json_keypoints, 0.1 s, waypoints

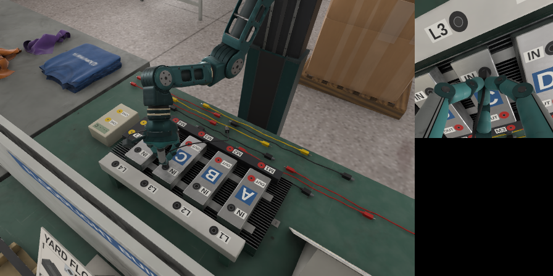R 561 -46 152, 0 0 -100, -79 -61 0, 4, tips 0 -9 153, 9 5 152, -10 6 154. Base. Camera 890 317 769, -56 -37 -74, -57 82 3
{"arm": {"points": [560.4, -46.4, 271.7, 570.1, -38.5, 151.7, 551.2, -53.2, 151.6], "thumb": [0.0, -9.1, 152.7], "index": [8.8, 5.1, 152.3], "middle": [-10.1, 5.8, 153.8]}, "base": [0.0, 0.0, 0.000]}

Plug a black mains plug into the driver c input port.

{"arm": {"points": [561.2, -46.6, 263.9, 579.0, -32.5, 143.9, 543.3, -60.1, 143.8], "thumb": [0.0, 15.9, 136.1], "index": [-20.2, -11.4, 128.3], "middle": [21.9, -12.6, 126.8]}, "base": [0.0, 0.0, -0.001]}
